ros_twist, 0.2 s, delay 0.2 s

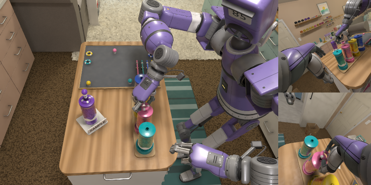R 460 80 179, 0 0 -100, 87 49 0, 21, tips 17 22 106, 17 71 108, 6 44 66, -10 41 59. L 381 322 224, 21 -36 -91, -80 47 -38, 85, tips 15 4 124, 24 -97 125, 7 -97 125, -10 -40 66. Base. Camera 622 542 849, -18 -62 -76, -97 23 5

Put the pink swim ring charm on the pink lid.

right_twist: {linear: {x: -0.025, y: -0.004, z: -0.070}, angular: {x: 0.00, y: 0.00, z: 0.00}}
right_gripper: {position: 0.005}
right_thumb: {thumb_x: 0.000, thumb_y: 0.000, thumb_z: 0.000}
right_index: {index_x: 0.000, index_y: 0.000, index_z: 0.000}
right_middle: {middle_x: 0.000, middle_y: 0.000, middle_z: 0.000}
right_ring: {ring_x: 0.000, ring_y: 0.000, ring_z: 0.000}
left_twist: {linear: {x: 0.000, y: 0.000, z: 0.000}, angular: {x: 0.00, y: 0.00, z: 0.00}}
left_gripper: {position: 0.085}
left_thumb: {thumb_x: 0.000, thumb_y: 0.000, thumb_z: 0.000}
left_index: {index_x: 0.000, index_y: 0.000, index_z: 0.000}
left_middle: {middle_x: 0.000, middle_y: 0.000, middle_z: 0.000}
left_ring: {ring_x: 0.000, ring_y: 0.000, ring_z: 0.000}
cmd_vel: {linear: {x: 0.000, y: 0.000}, angular: {z: 0.00}}
